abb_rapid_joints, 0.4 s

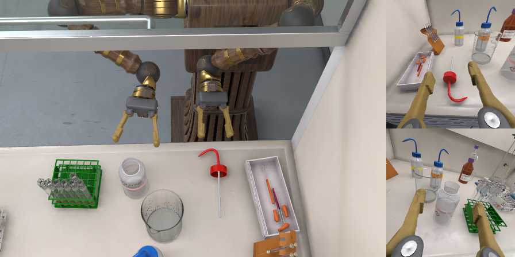R joints 135 62 36 136 8 71 -70, 526 -314 162, 97 -16 -18, -16 -99 0, 100. L joints 126 -15 59 106 -130 -89 -33, 489 -87 128, 97 5 -25, 11 -97 20, 72. Torso joints 343. Camera 1100 -200 1227, -49 4 -87, 4 100 2
T_ROB_R: MoveAbsJ [135.4,62.2,36.4,136.2,8.0,70.5,-69.6], vmax, fine, tool0;
T_ROB_R: g_MoveTo 100.0;
T_ROB_L: MoveAbsJ [126.0,-15.2,58.7,106.4,-130.2,-88.8,-33.3], vmax, fine, tool0;
T_ROB_L: g_MoveTo 72.3;
Set_torso [343.5];

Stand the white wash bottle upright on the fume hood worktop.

Stop;
